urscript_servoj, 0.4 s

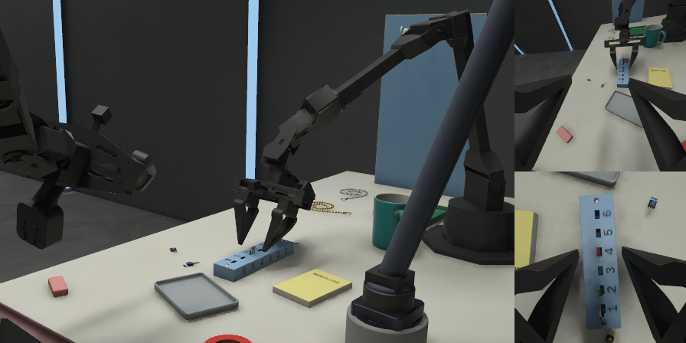R joints 48 15 112 36 36 108, 305 -91 41, -3 49 -87, 100 7 1, 50. L joints 35 -18 139 100 34 50, 304 164 209, 31 -89 -34, -94 -24 -23, 66. Camera -307 598 367, 65 -73 -21, -75 -67 2
servoj([0.8412, 0.2699, 1.9554, 0.6213, 0.6354, 1.8848]) # right
rq_move(62) # right
servoj([0.6028, -0.3193, 2.4282, 1.7460, 0.6009, 0.8679]) # left
rq_move(0) # left

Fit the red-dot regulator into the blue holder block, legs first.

servoj([0.8412, 0.2741, 1.9552, 0.6276, 0.6337, 1.8733]) # right
rq_move(156) # right
